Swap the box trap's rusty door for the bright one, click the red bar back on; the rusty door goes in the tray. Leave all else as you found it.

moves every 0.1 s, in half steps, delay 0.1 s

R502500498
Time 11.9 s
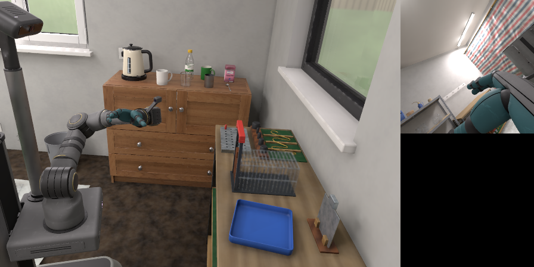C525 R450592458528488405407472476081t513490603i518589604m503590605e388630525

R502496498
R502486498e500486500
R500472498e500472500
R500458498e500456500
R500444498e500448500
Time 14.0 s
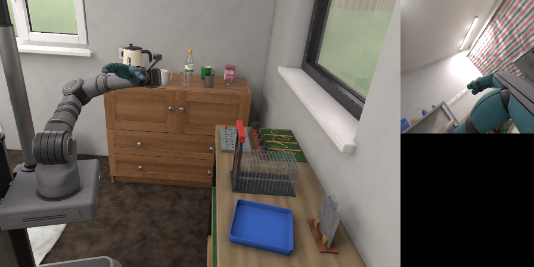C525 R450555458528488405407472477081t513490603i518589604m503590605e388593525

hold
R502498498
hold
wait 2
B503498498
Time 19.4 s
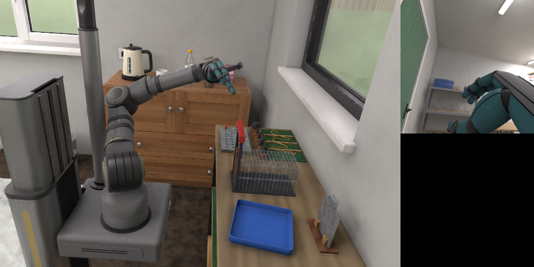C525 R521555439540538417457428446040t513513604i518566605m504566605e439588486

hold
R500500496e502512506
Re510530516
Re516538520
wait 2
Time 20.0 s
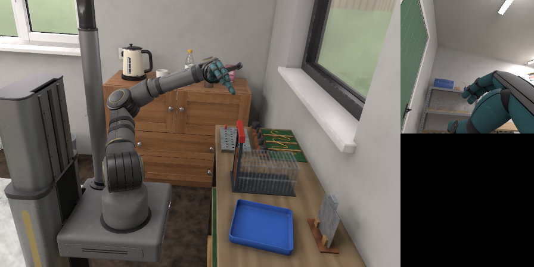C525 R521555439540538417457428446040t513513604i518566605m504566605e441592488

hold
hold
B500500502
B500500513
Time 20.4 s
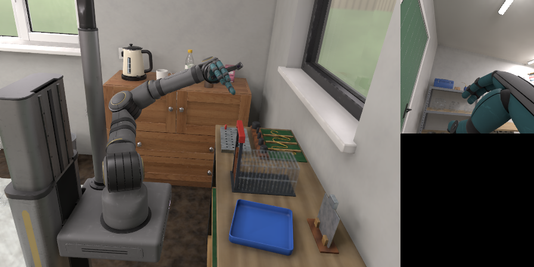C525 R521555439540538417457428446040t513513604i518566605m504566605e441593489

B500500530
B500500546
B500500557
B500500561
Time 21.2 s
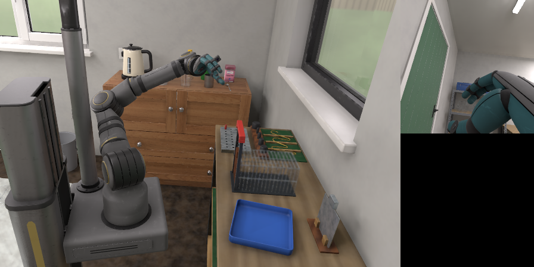C525 R515555460561538430472428436040t513513604i518566605m504566605e426593488

hold
hold
hold
hold
R514494512500492514500
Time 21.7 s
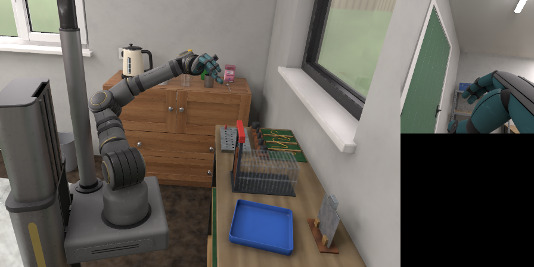C525 R515555461562538431473428436040t513513604i518566605m504566605e425593488

R528490526498484528500
R535492537495480540500
R535498537495478544500
R533508535495480544500
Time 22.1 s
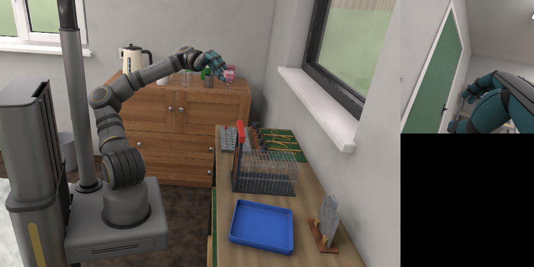C525 R519554467560549436494424436040t513513604i518566605m504566605e426587485

R531516533495480544500
R530524528493480544500
R528528524493480544500e506480490
R526530522493480544500e506482490
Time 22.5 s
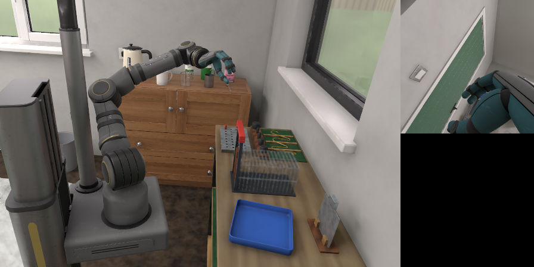C525 R524557472553560440518423439040t513513604i518566605m504566605e427582482

R524532520493480544500e508480488
R522534518495480544500
R520536516495480544500
R520536516495478544500
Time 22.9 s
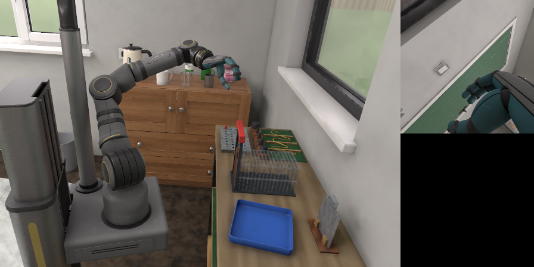C525 R527564476543570443544429445040t513513604i518566605m504566605e429579480

R518536516493478544500
R518538514493478544500
R518538512495478544500
R518540512495476544500
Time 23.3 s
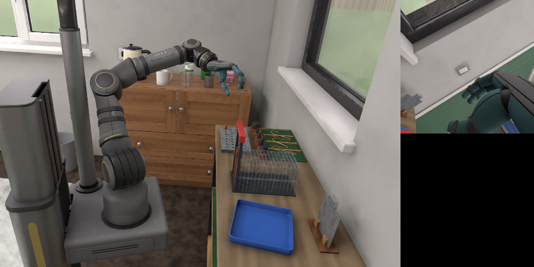C525 R529570479531578445568441455040t513513604i518566605m504566605e431573476

R518538512497476542500
R516538512495474542500
R516538512497474542500
R516540510497472542500
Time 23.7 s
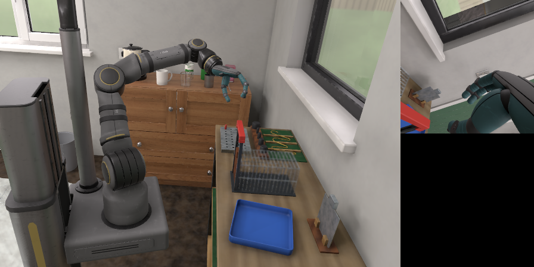C525 R531577481518582446586460468040t513513604i518566605m504566605e435568472

R516542510497472540500
R516544508497472540500
R516546508497472540500
R518550506499474540500
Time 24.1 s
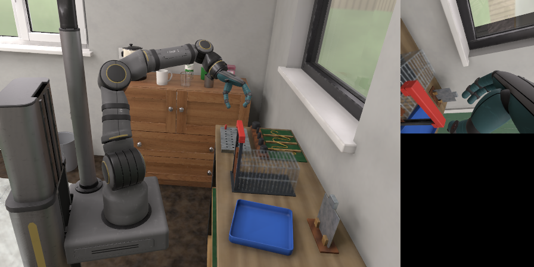C525 R534585483507584446597482483040t513513604i518566605m504566605e440563468

R520552506499474538500
R516538502500482526500
R508520500
hold
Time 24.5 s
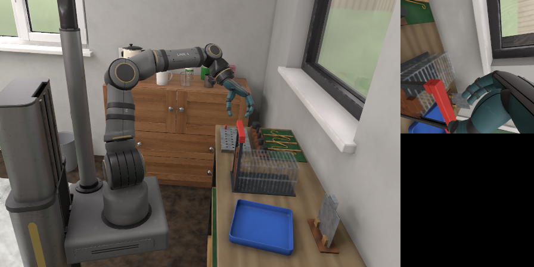C525 R536592484497584445600501497040t513513604i518566605m504566605e446561465

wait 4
R502500500
R500500500
hold
hold
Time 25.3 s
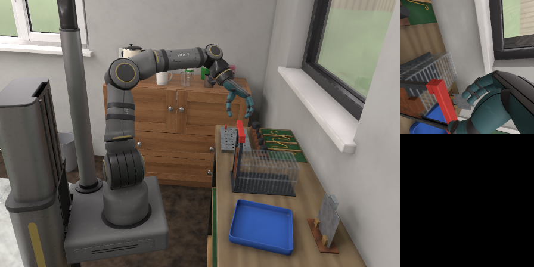C525 R536593485497584446600502497040t513513604i518566605m504566605e446561465

hold
R512516478500498500500
R521532458500496500500
R521550458
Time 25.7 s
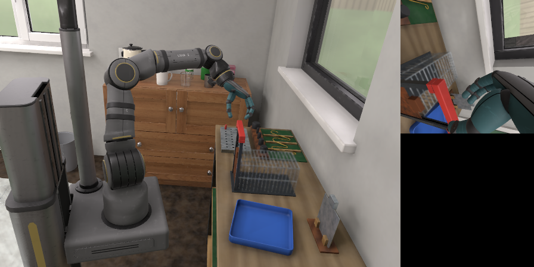C525 R536594483497584446600502498040t513513604i518566605m504566605e446560465

R512554474500496500500
R506542488
R502522496
hold
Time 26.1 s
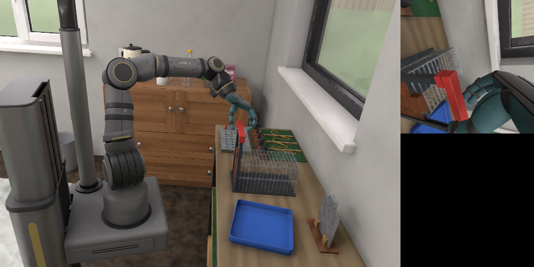C525 R538602479498584445600502500040t513513604i518566605m504566605e445560463

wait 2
Rt501512500i500491500m500492501
Rt500512501i501493501m499493502
Rt500512501i501493501m499493502
Rt501513500i501493501m500492501
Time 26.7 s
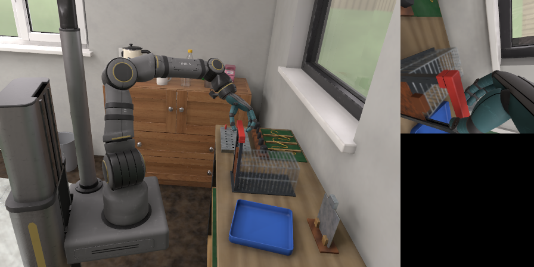C525 R538603479499584445600502500027t513520605i518560606m503561606e445560463

Rt501509499i500493500m500491499
Rt502517497i499493500m501490499
Rt502521494i499491499m500491498
Rt502522493m501490497
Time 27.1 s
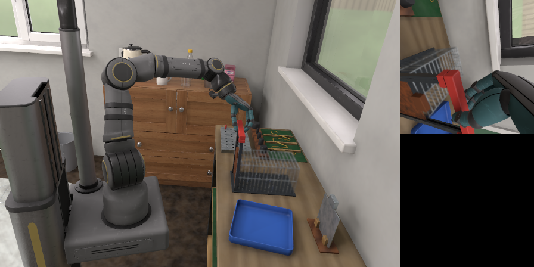C525 R538603479499584445600502500014t513526606i519554607m503553607e445560463

Rt501522493i499489497m501489496
Rt500522493i499489497
hold
Rt499523493
Rt498523492
hold
R504498496
R504494496
R504490496
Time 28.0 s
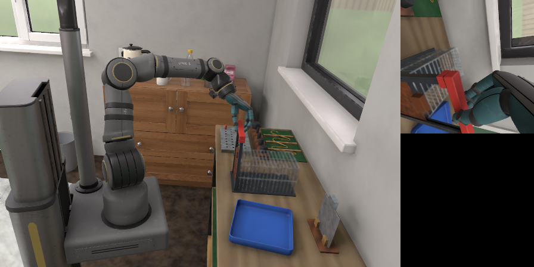C525 R538602479499584445600502500013t512527606i518552607m504552608e445560463

R504484496
R502480498
R502478498
R502480498
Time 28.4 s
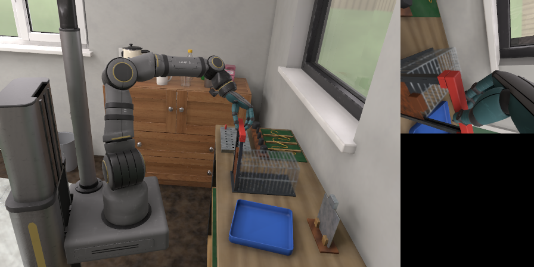C525 R538600479498584446600502500012t512528606i518553607m504553608e445559463

R502486498
hold
hold
hold
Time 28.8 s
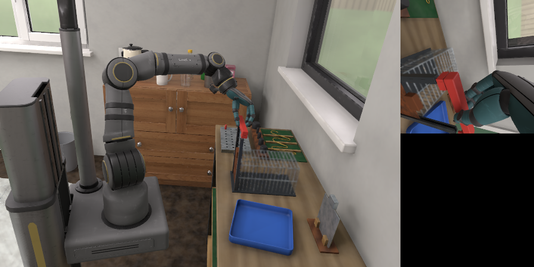C525 R538598479499584445600502500013t511528606i518553607m504553608e445559463

R536496499500504494500
R572496499498508488500
R602518500498510488500
R610548500498508490500
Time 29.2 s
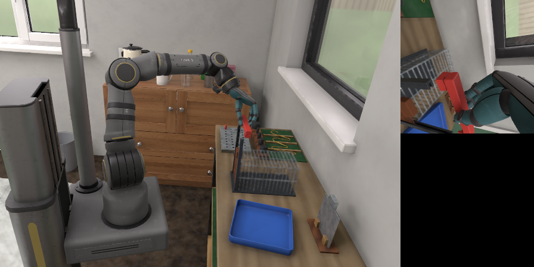C525 R543597479500584445600499498013t510528606i518553607m504553608e448561466

R604580496
R594596496500502496500
R574600495
R556592497e544536527
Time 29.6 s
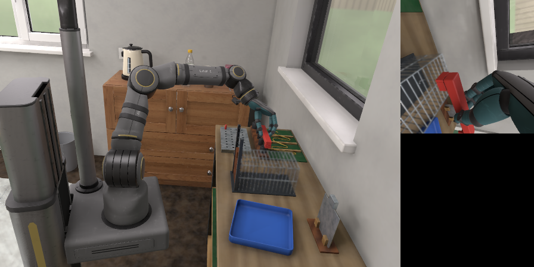C525 R561608479501583444600495494012t510528606i518552607m504553608e461569476

R532574499
R516556498
R504534498
R502516498
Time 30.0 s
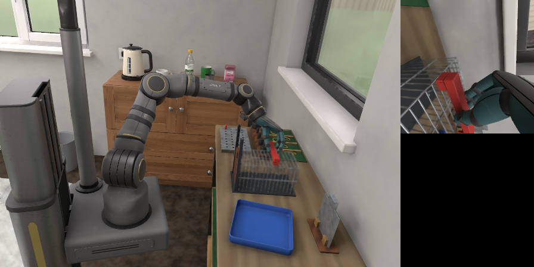C525 R568622478501583444600494494012t510528606i518552607m504553608e466574480

hold
hold
Rt499505498i499492498m500491497
R500502498t500502499i500497499m500497499
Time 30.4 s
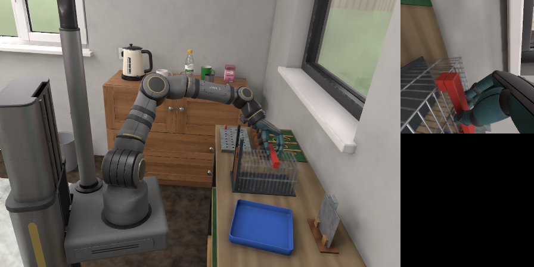C525 R568624478502583444600494494013t510528606i518552607m504553608e466575481

Rt501500500i500501500m500501500
R500502498t500501500i500503500m500503500
Rt501500500i500503500m500503500
R502496498502502498500t500499500i500503500m500503500
R498466498506508494500t501495499i500504499m500504499
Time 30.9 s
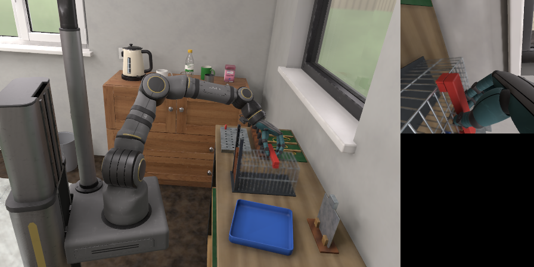C525 R568624478502583444600494494017t510525606i518554607m504555608e466575481

R492434496510516490500t502493499i500506499m500506498
R484420496516524484500t502490499i500509499m500509498
R478426494520530480500t502487499i500512499m500513498
R474440494522534478500t501488499i500512499m500511499
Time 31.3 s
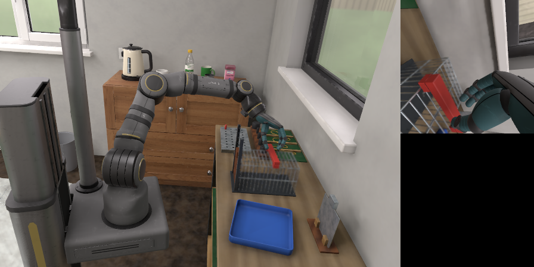C525 R566616478502586449598489486029t512519605i518560606m504561606e465573479

R472452492522536476500i500508499m500506499
R472462492522536476500
R470466492522536476500i500501500
R468470493522536476500e470494498
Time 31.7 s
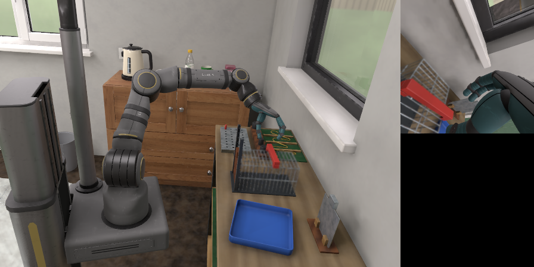C525 R562607478505592460591480464051t512508604i518571605m504571605e460571479

R464474493522536478500e468494497
R462478495522534478500
R462480495524534478500
R460482495522536476500
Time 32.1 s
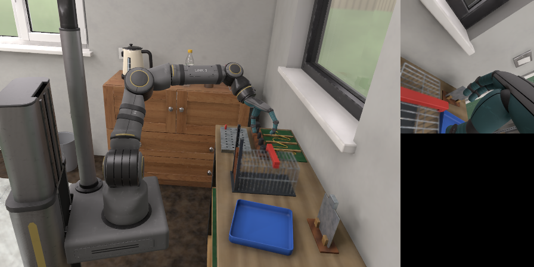C525 R556602477511595472578474443052t512507604i518572605m504571605e455571479

R460484495522536476500
R458488497522536476500
R456490497524534478500
R456490497524536478500
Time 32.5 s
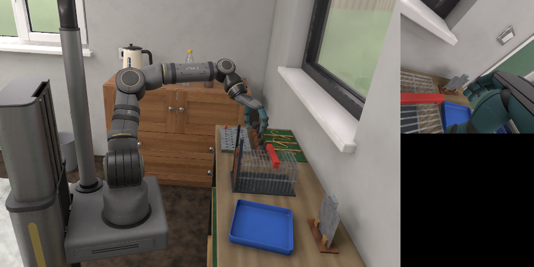C525 R548599477521596483558474423052t512507604i518572605m504571605e446572480

R456492497522536478500
R456492497522536478500
R456494497522536478500
R456496497522534476500
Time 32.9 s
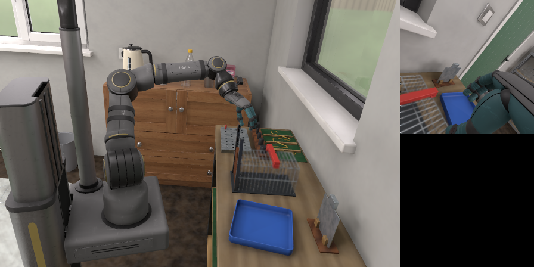C525 R542598477530595490540478411052t512507604i518572605m504571605e441574481

R458500497522534476500
R460506499524536478500
R462516499524536478500
R466534499522536478500
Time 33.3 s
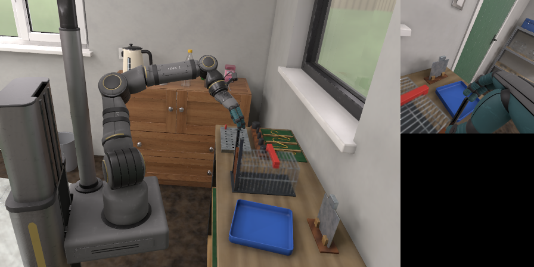C525 R535598478542591496518488402052t512507604i518572605m504571605e435577482

R472554500522534478500
R482576500520532478500
R492586500518528482500
R498566498512520488500
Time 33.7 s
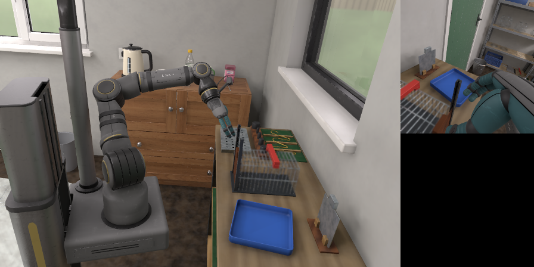C525 R530606478553585498497500400052t512507604i518572605m504571605e430583484

R500536498
hold
hold
hold
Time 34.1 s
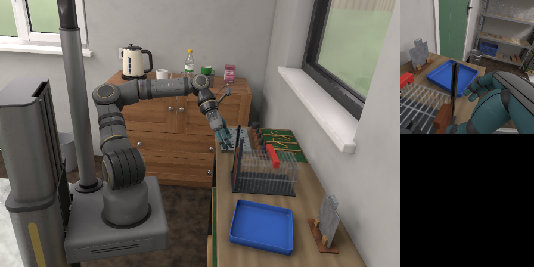C525 R529614478557582498488506401052t512507604i518572605m504571605e428587486

hold
R522508498
R540516497
R546530497
R538538497502498500500
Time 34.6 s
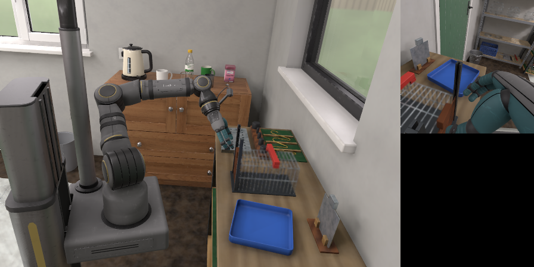C525 R532615478557582498488506401052t512507604i518572605m504571605e431587487

R524542496
R512542498
R504530498
hold
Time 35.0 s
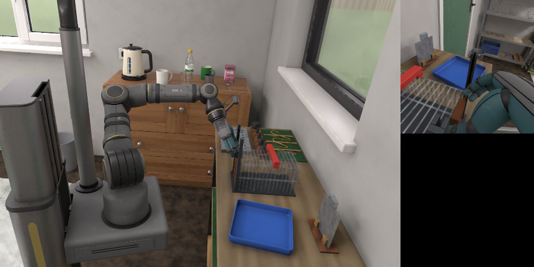C525 R537622478557582499489506401052t512507604i518572605m504571605e434588489

hold
hold
hold
R502500498t502514500i500487500
Ri500485500
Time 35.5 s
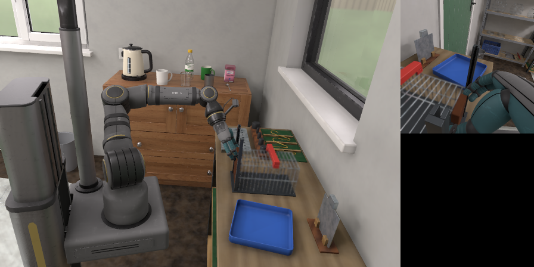C525 R537624478557582499489506401052t512507604i518572605m504571605e434589489

hold
Ri500493500
Rt501508499i499489498
Rt501509499
Rt501510499i499490498
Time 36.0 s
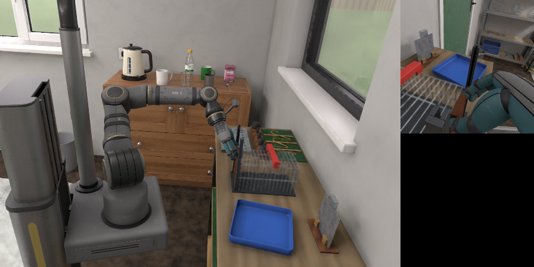C525 R537624478557582499489506401037t514517605i518561606m504571605e434589489

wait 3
R502470498
R502436498
R502398498
R502376498
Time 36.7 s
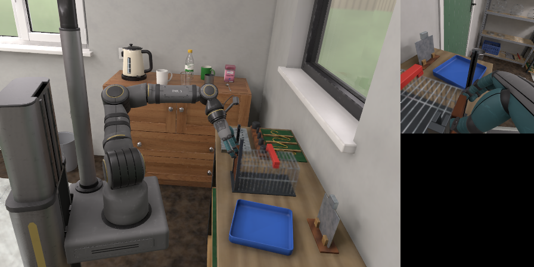C525 R537618478557582499489506401036t513517605i518561606m504571605e435586488

R502364498
R502360498
R502360498
R502362498
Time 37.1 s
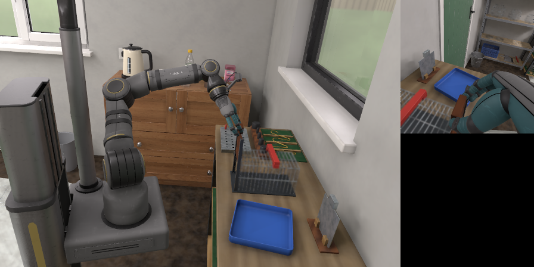C525 R537598478557582499489506401036t513517605i518561606m504571605e438581486

R502362496
R504366490500498500500
R515388468500486500500
R525416442500472500500
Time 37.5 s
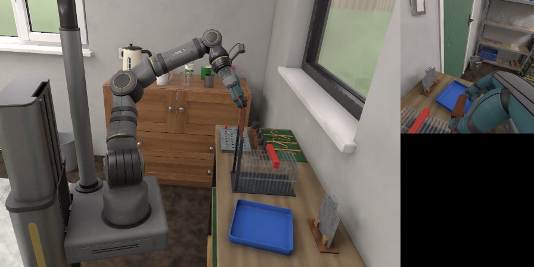C525 R537575478557582499489506401036t513517605i518561606m504571605e446574482

R535454421500460498500
R537484411500456498500
R541504409500454498500
R541512409500452500500
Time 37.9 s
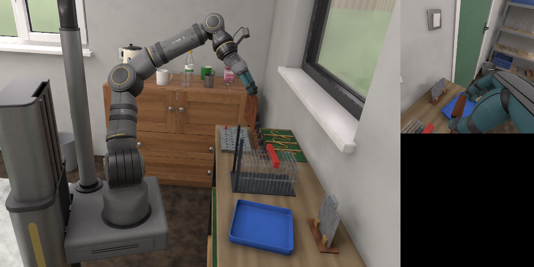C525 R542564467556582510509506401036t513517605i518561606m504571605e445566474

R541514409500452500500
R541516409500452500500
R539524415500452498500
R537536423500452498500
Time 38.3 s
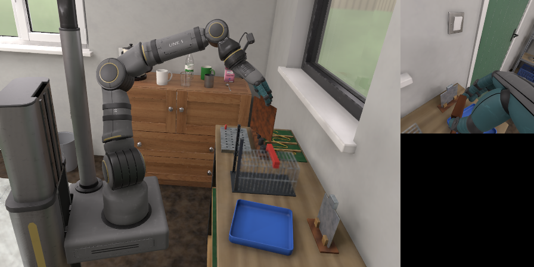C525 R548566452551582525536507407036t513517605i518561606m504571605e441560463

R529558438500454498500
R523578452500454500500
R517594466500454500500
R512604474500454500500
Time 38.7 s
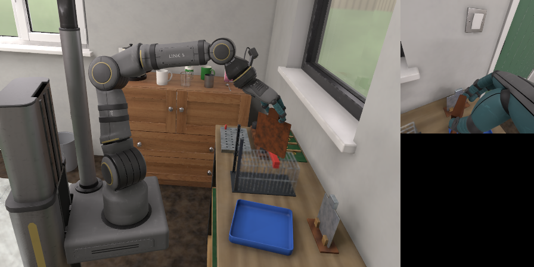C525 R553575441542582539561506421036t513517605i518561606m504571605e440556452

R510610480500454500500
R510612482500452500500
R510612482500452500500
R510610482500454500500
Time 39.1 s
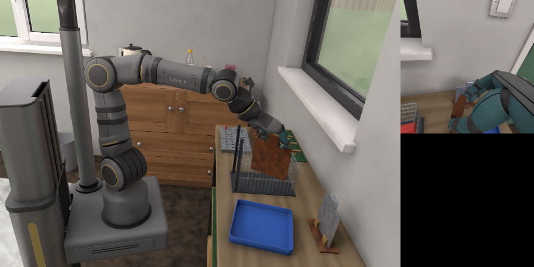C525 R555594438530582549580507441036t513517605i518561606m504571605e442553443

R510602482500458498500
R508590486500464498500
R506558490500476498500
R504528494
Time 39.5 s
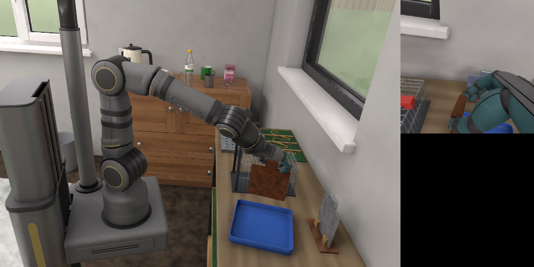C525 R556613435515582556593506465036t513517605i518561606m504571605e452552434

hold
R500500500500498500500
hold
hold
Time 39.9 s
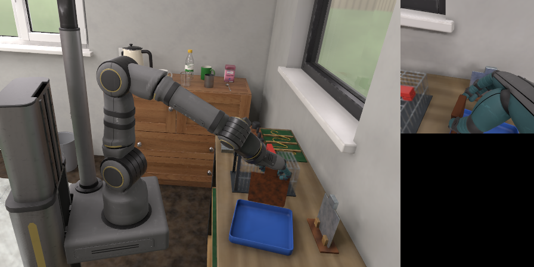C525 R556615435514582556595506468036t513517605i518561606m504571605e453552434

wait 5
R500514500
R500532498
R500544498500500502500
R500546492498500502500
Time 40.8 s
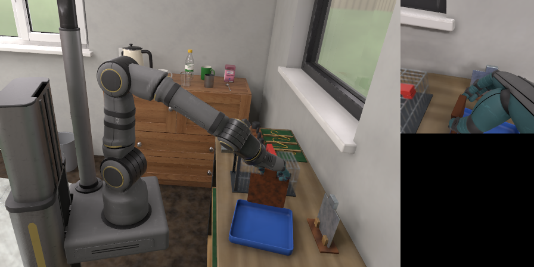C525 R556617435514582556595506468036t513517605i518561606m504571605e453552433

R494536474496500502500
R489528452492500502500
R483524432490500502500
R481526424488500502500
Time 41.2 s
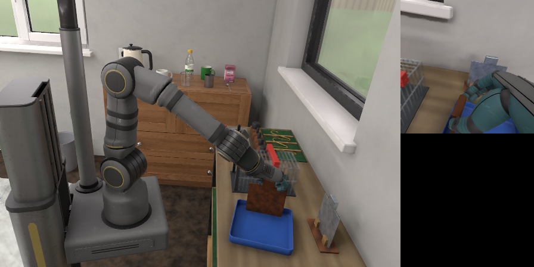C525 R555625430513583554595506468036t514517605i518561606m504571605e456552432

R481538424488500504500
R483550428486500504500
R485560436486500506500
R487564442486500504500
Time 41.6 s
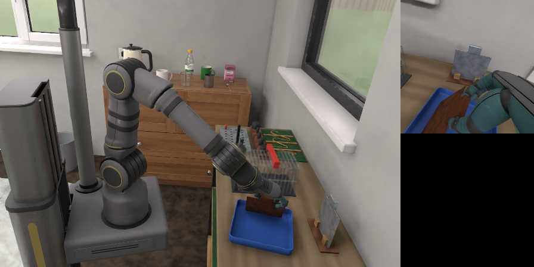C525 R552631417512587548594505468036t514517605i518561606m504571605e460552429

R489562454488500504500
R493556466490500502500
R496548478492500502500
R496542484492500502500
